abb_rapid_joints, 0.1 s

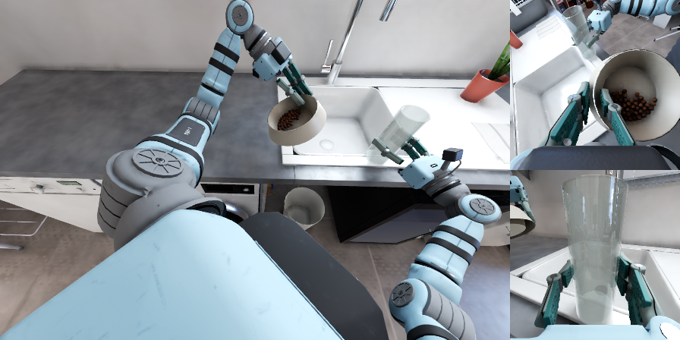R joints 43 -6 61 75 -64 107, 592 46 998, 41 91 -6, 91 -41 0, 63. L joints 50 45 86 90 -107 -59, 468 288 1078, 32 -69 -65, -95 -21 -24, 18. Torso joints 307. Camera 69 52 1375, 38 40 -83, 73 -68 0
T_ROB_R: MoveAbsJ [43.0,-6.3,60.6,74.8,-64.3,107.0], vmax, fine, tool0;
T_ROB_R: g_MoveTo 62.7;
T_ROB_L: MoveAbsJ [50.4,44.6,86.5,89.9,-107.0,-59.5], vmax, fine, tool0;
T_ROB_L: g_MoveTo 18.0;
Set_torso [307.5];

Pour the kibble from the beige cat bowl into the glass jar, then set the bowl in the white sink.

T_ROB_R: MoveAbsJ [43.0,-6.3,60.7,74.9,-64.4,107.0], vmax, fine, tool0;
T_ROB_R: g_MoveTo 53.0;
T_ROB_L: MoveAbsJ [54.7,38.8,85.1,85.9,-105.0,-57.4], vmax, fine, tool0;
T_ROB_L: g_MoveTo 0.0;
